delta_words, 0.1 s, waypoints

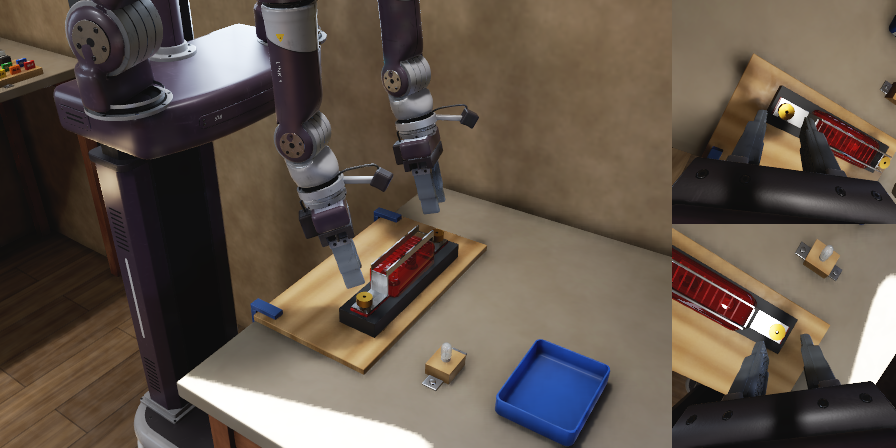R 7 606 847, 29 95 -12, 6 -14 -99, 41. L 153 603 1046, 22 95 -21, -31 -14 -94, 41. Base. Camera 723, -1 53 85, 100 3 0

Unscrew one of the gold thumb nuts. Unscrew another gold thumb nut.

R right 6 down 8 away 2 tipaway 3 cw 1 tipleft 5 close 1 L right 2 down 7 near 5 tipaway 4 cw 2 tipleft 3 close 2 B501500499
